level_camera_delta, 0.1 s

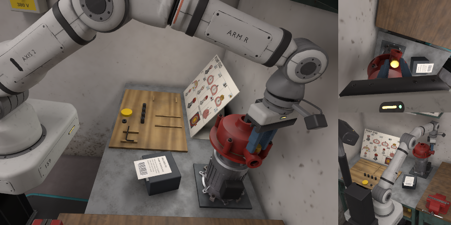R 259 341 370, 0 100 0, -92 0 -38, 29. Base. Camera 637, 6 58 81, 99 -11 0

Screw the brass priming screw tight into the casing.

R500500500501443500500
